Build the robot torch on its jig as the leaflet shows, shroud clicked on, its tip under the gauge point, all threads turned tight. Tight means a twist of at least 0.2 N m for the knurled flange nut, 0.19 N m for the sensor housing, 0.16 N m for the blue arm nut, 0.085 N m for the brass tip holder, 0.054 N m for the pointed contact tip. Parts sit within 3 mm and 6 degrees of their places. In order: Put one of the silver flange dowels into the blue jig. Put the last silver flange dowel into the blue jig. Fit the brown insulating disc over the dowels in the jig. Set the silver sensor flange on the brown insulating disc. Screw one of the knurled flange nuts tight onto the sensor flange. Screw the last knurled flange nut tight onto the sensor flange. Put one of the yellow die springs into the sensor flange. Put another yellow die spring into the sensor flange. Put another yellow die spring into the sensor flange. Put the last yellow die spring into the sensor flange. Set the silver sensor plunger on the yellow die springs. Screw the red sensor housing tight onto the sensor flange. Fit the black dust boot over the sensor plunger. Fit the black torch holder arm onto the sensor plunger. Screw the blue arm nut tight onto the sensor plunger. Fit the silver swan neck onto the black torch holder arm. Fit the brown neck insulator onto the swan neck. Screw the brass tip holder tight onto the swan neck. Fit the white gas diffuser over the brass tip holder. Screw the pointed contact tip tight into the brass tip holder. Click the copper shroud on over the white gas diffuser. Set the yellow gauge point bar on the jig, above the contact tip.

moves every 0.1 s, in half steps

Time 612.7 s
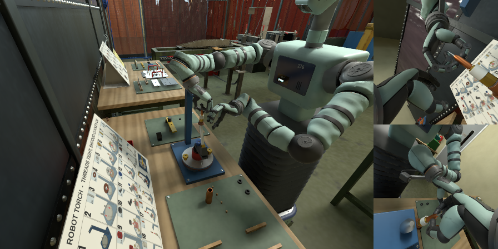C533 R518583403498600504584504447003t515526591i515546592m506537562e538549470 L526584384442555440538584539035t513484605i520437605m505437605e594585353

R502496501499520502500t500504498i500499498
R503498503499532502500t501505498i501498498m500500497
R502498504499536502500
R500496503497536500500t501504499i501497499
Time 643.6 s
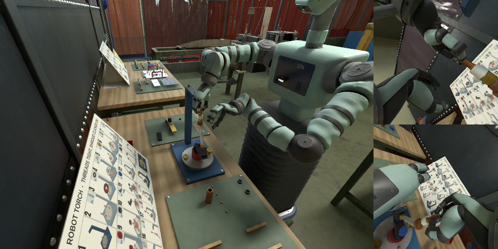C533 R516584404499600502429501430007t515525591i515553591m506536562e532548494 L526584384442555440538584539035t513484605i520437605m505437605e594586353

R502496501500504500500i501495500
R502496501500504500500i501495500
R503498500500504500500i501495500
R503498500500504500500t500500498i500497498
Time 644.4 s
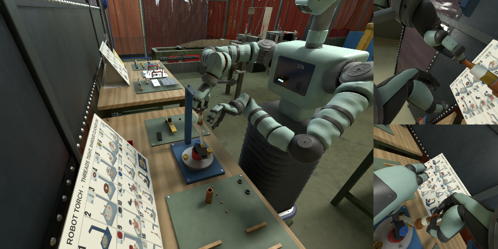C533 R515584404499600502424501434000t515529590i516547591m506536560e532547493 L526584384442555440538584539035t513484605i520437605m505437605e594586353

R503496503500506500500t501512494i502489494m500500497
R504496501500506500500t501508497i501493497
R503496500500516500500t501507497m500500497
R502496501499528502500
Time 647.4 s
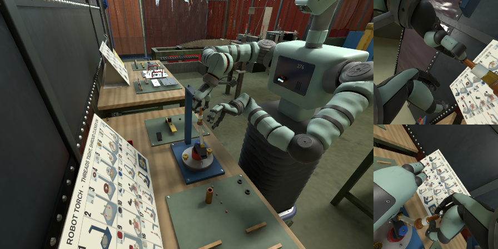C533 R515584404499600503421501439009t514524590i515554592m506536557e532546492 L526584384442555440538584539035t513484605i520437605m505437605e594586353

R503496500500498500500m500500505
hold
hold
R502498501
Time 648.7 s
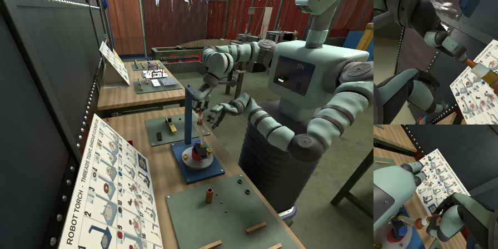C533 R515584405498600502419500442001t515528591i515547592m506536562e532546492 L526584384442555440538584539035t513484605i520437605m505437605e594586353

R502496501500504500500t500503497i501496497m499500499
R502496501500506500500t501508495i502492494m500500498
Rt501512494i502489493m500500497
R503496503500506500500t501510495i502490494
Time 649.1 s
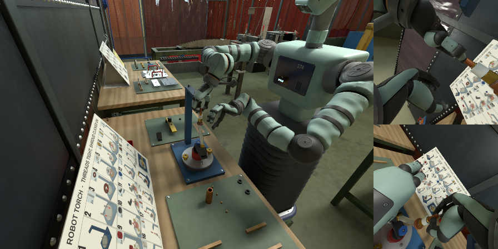C533 R515584405499600502417500444000t515528590i516547591m505536560e532546492 L526584384442555440538584539035t513484605i520437605m505437605e594586353

R503496503500514500500t501512495i501489494m500500497
R504496501499522502500t501512494
R503496500499526502500t501508496i501492496m500500497
R502496501500526500500t501505498i500495498
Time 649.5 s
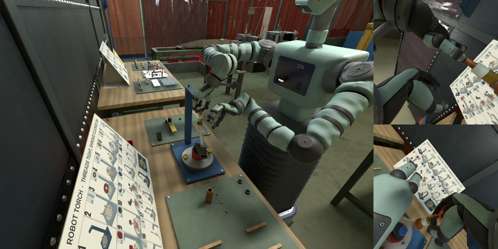C533 R515584405499600502409499460000t514529590i516547592m506536556e532544489 L526584384442555440538584539035t513484605i520437605m505437605e594586353

R503496503500526500500m500500497
R503498503500526500500
R503498503500526500500i500494497m500500498
R503498503502526501500
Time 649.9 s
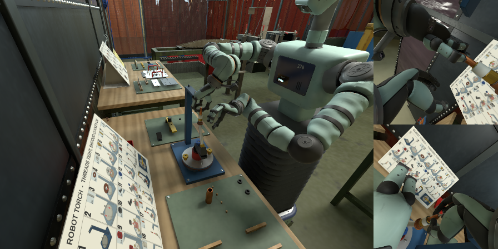C533 R516584405499600502402500479000t514528590i516546592m506536554e533541485 L526584384442555440538584539035t513484605i520437605m505437605e594586353

R503496503502526501500
R503496503500524500500i501495497m500501499
R504496501499514502500
hold
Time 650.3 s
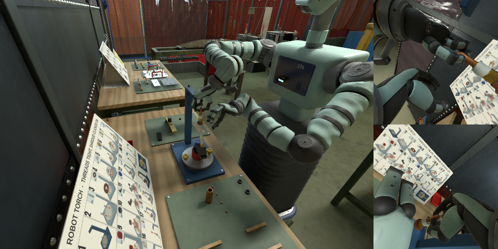C533 R516584405498600502400499492001t513528590i515546592m506537553e534538481 L526584384442555440538584539035t513484605i520437605m505437605e594586353

Rt503506497i501494497
Rt503507496i501493496
Rt503510495i502491494
Rt503512494i502489493
R502496501t504513493i503488492
Rt503512494i502489493
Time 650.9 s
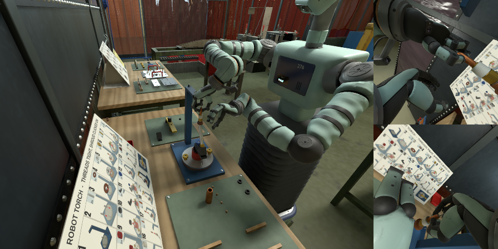C533 R516584405498600502400498492001t514528590i516546592m506537553e534538481 L526584384442555440538584539035t513484605i520437605m505437605e594586353

Rt503508496i501493495
R502498501500504500500t503509496i502492495
R502498501500506500500t503510495i502490494
R503496503500510500500t502506497i500494496m500501499
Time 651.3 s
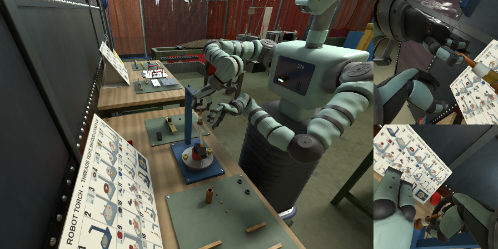C533 R516584405498600502400499495001t515528590i517546592m506537553e534537481 L526584384442555440538584539035t513484605i520437605m505437605e594586353

R503496503500516500500i500494497
R504496501500520500500t503508497i501493496e505498484
R504496501500522500500t503507497i501494497
R502498501500520500500t502506497
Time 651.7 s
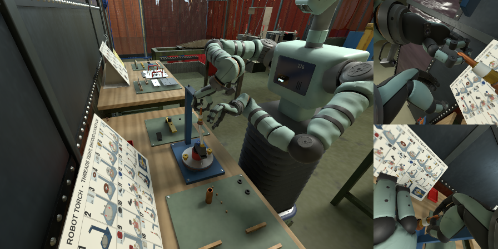C533 R516584405499600502400499509001t515528590i516546592m506538552e535536477 L526584384442555440538584539035t513484605i520437605m505437605e594585353

R503496503500518500500m500500501
hold
hold
hold
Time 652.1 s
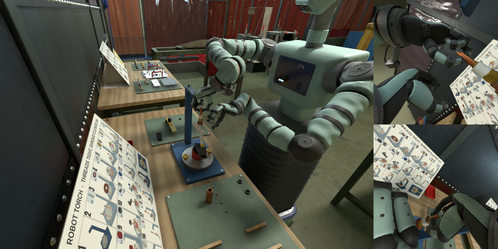C533 R516584406499600502401499517001t515528590i517546592m505538553e536534476 L526584384442555440538584539035t513484605i520437605m505437605e594585353

R502498501500498500500t501503498i500497498
R501498498500496500500t499500500i500499500
R501498496500492500500t500499500i500501500
R501498496500482500500t500498500i500502500
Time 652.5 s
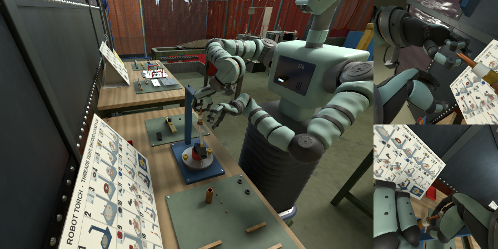C533 R516584405499600502401499513002t514527590i517546592m505538553e535535476 L526584384442555440538584539035t513484605i520437605m505437605e594585353

R501498498500450497500t501498500i500503500
R502496501500418497500t500497500i500503500
R502496504500404497500t500497500i500504500
R501498506498408499500t500499500
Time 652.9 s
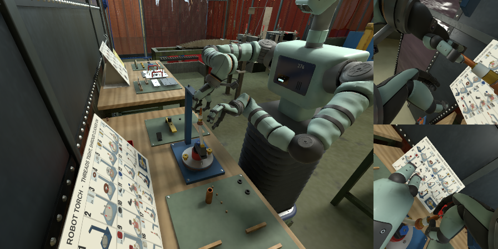C533 R516584404500600503408501461007t515524590i517550592m505538553e532544488 L526584384442555440538584539035t513484605i520437605m505437605e594585353

R500498503499442502500i500503500m500500501
R502496501499480502500i499503500m500499504
Ri498502500m500498506
Rm500499506
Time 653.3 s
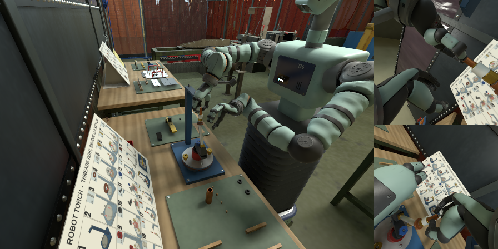C533 R516584405499600502421500438008t515524590i516554592m505537556e532548493 L526584384442555440538584539035t513484605i520437605m505437605e594585353

Rm500500505
R502498501m500500504
hold
hold
hold
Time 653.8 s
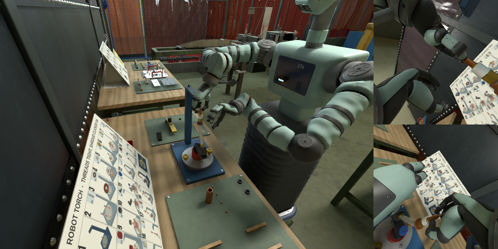C533 R515584405499600502421500439008t515525590i515554592m506537562e532548493 L526584384442555440538584539035t513484605i520437605m505437605e594585353

R503496500499500502500t500505500i501495500
R503496503497500503500
Ri500495500
Ri500495500
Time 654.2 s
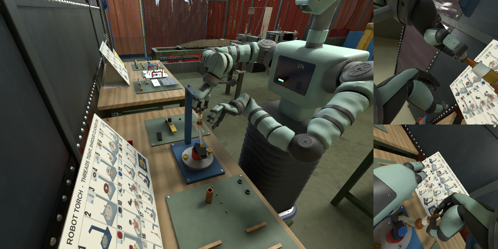C533 R516584405498600501421499439002t515528590i516549592m505537562e532548494 L526584384442555440538584539035t513484605i520437605m505437605e594585353

Rt500496500i500495500
Rt500501498i501495497m500500499
Rt501508495i502492494m500500497
Rt501514493i502490492
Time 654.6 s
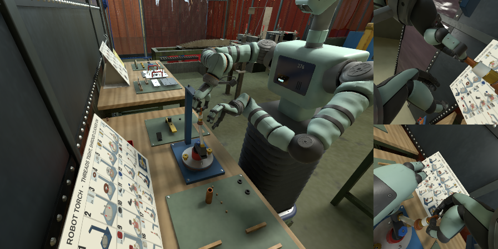C533 R515584405498600501421499439001t515528590i516546591m506537560e532548493 L526584384442555440538584539035t513484605i520437605m505437605e594585353

Rm500500497
Rt501510496i501492496m500500497
Rt500507497i499494497
Ri499494497m500500497
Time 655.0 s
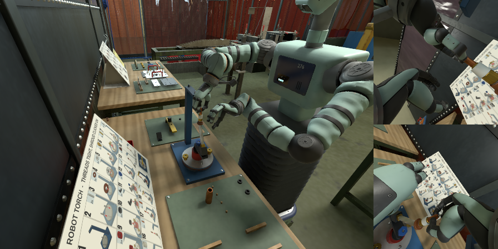C533 R516584405498600501421499439001t514528590i516546592m506537557e532548493 L526584384442555440538584539035t513484605i520437605m505437605e594585353

R502498501500512500500
R502498501499526502500m500500497
R503496503499534502500
R503496503500536500500t502508496i501492496
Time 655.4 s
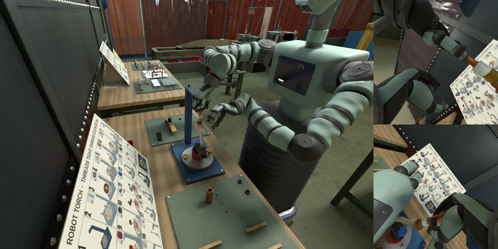C533 R516584405497600501410498456001t513528590i515546592m506537554e532546491 L526584384442555440538584539035t513484605i520437605m505437605e594585353

R503498503500534500500t502507497i501494497m500501498
R503496503500530500500i502493496
R502496501500518500500t503509496i502492495
Rt503511495i502490494
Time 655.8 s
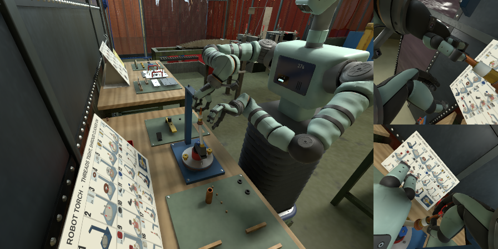C533 R515584405498600501404498472001t514529590i517546592m506538552e532543487 L526584384442555440538584539035t513484605i520437605m505437605e594585353

Rt502507497i500494496
hold
Rt503508496i501492495
R504498501500504500500t503507497i501494496
